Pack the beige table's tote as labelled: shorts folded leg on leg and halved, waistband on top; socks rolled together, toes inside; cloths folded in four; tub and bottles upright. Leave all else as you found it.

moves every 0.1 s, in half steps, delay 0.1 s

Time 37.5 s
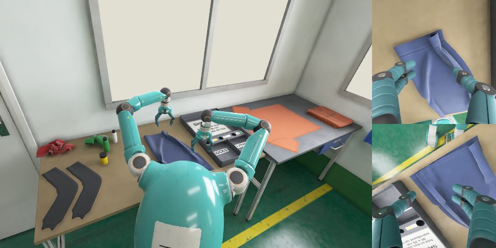C533 R537693479500600500400500503074t500454646i512545647m488545647e611640470 L477694543500600500600500505075t500547645i512455647m488455647e425642489

R479522508502530499500t500496500i500504500m500504500 L495520489500526500500t500503500i500496500m500496500
R480524510500532500500t500496500i500504500m500504500 L495522489500526500500t500504500i500496500m500496500
R480526510500532500500t500496500i500504500m500504500 L496522491500526500500m500496500
R483526510500530500500t500496500i500505500m500505500e483498507 L497524492500528500500t500504500i500496500m500496500
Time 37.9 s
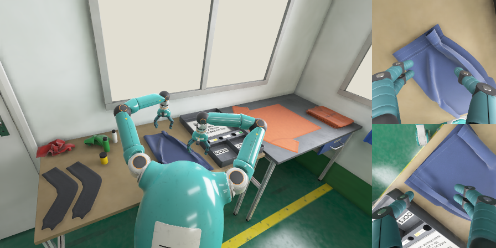C533 R533698481501600500404501527083t500449646i512549647m488549647e606641473 L476699541500600500599500485083t500551645i512451647m488451647e422645489

R481528511500530500500m500503500 L499526491500528500500
R483528510500532500500t500496500i500504500m500504500 L499526491500526500500t500505500i500495500m500496500
R483530510500532500500 L500528493500526500500t500503500i500497500
R484532512501530502500t500495500i500504500m500505500 L502528493500526500500t500505500i500495500m500495500e496506501
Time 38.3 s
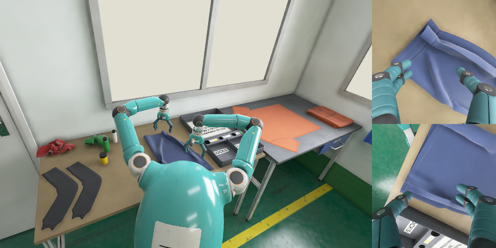C533 R529705484501600500413501549091t500445646i512554647m488554647e602641475 L475705539500600500593500464092t500555645i512446647m488447647e420647489

R484532512500530500500m500503500 L502530493500526500500t500502500i500497500m500497500e498504501
R484534512500532500500t500496500i500504500m500504500 L502532493500526500500t500504500i500496500m500496500
R485540511500532500500m500503500 L501538494499526498500
R487546512501530502500t500497500i500503500m500503500 L505546496499526498500t500503500i500497500m500497500
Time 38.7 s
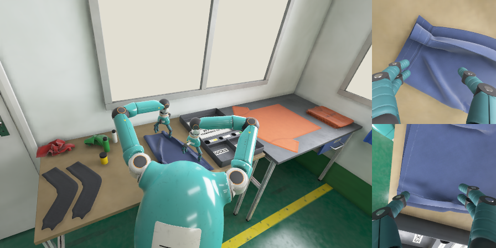C533 R525714487500600500429501571100t500441646i512558647m488558647e598644478 L476714538501600500583499444100t500559646i512442647m488442647e419650490

R487552512500528500500e482514513 L506552495500526500500t500502500m500497500
R491542509500522500500 L506542498500520500500t500502500i500498500
R495526506502514499500m500501500 L504526499500512500500
R502512506 L507512502
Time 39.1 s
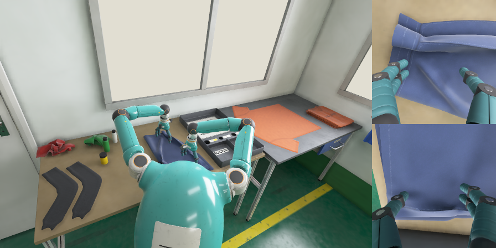C533 R523722489501600500440501580103t500439646i512559647m488559647e595646480 L477722537500600500575500434104t500561646i512440647m488440647e419653491

R510504507501502502500 L510506507
R519504513 L515504514
R525504517 L519504516
R526502518 L520502517
